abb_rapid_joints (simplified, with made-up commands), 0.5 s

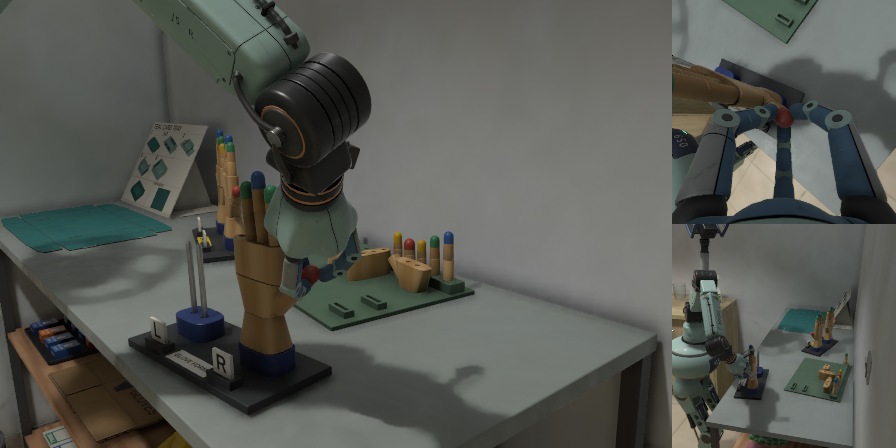R joints 55 42 88 42 72 15, 406 -327 160, 34 55 -77, 6 -83 -56, 16, tips 0 -16 145, 14 8 145, -14 8 145. Torso joints 313. Base. Camera 24 -882 372, 59 78 -22, 79 -61 -3
MoveAbsJ [54.7,42.1,87.7,42.4,72.1,14.7], v10, fine, tool0;
g_MoveTo 15.6;
Set_thumb [0.0,-15.9,144.8];
Set_index [13.7,7.6,144.6];
Set_middle [-13.8,7.7,145.3];
Set_torso [312.9];
Set_base [0.0,0.0,0.0];

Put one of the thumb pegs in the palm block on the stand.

MoveAbsJ [54.6,42.3,87.4,42.2,72.4,14.9], v10, fine, tool0;
g_MoveTo 23.4;
Set_thumb [0.0,-19.4,145.0];
Set_index [17.9,10.0,145.1];
Set_middle [-17.7,10.2,146.0];
Set_base [0.0,-0.1,0.0];
